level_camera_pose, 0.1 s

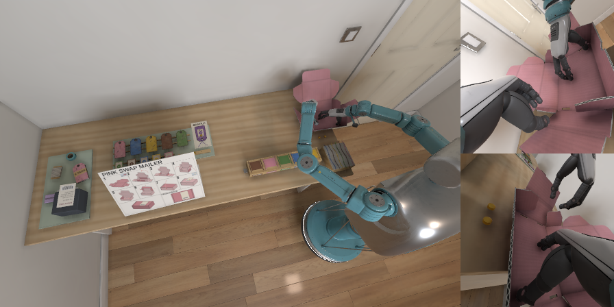R 653 1136 748, 1 100 8, -92 -2 40, 96, tips 14 -8 122, 21 106 124, 5 107 125. L 478 1050 762, -7 97 24, -64 14 -75, 29, tips 15 -26 124, 21 -69 125, 4 -71 125. Base. Camera 1151, 2 91 41, 100 -2 0
R663784437501600508408498540096t500500500i500500500m500500500 L620762440493597524436514425029t500500500i500500500m500500500 B500500500

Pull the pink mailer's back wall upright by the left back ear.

R664787437504600506409501540096t505501501m500496502 L620764446488597521426505433036t499505501i500497501m500499500
